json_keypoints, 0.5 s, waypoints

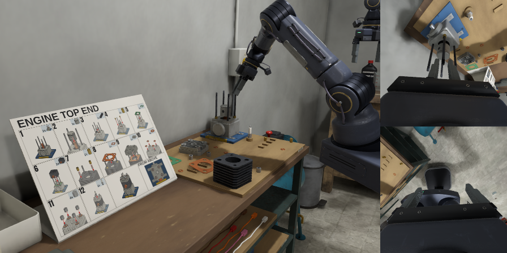R 340 -125 1210, 0 0 -100, 0 -100 0, 110. L 542 362 1065, 7 47 -88, -99 15 0, 22. Base. Camera -724 959 1298, 92 -28 -27, -29 -96 0
{"right": {"points": [340.8, -124.9, 1329.6, 340.5, -60.0, 1209.5, 340.5, -190.0, 1209.6]}, "left": {"points": [532.9, 306.5, 1171.0, 521.3, 365.5, 1065.1, 562.4, 359.3, 1065.3]}, "base": [0.0, 0.0, 0.000]}

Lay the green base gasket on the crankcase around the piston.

{"right": {"points": [340.5, -124.9, 1329.5, 340.3, -59.9, 1209.5, 340.3, -189.9, 1209.5]}, "left": {"points": [494.0, 386.2, 1217.1, 444.6, 420.0, 1097.6, 557.9, 446.1, 1116.2]}}
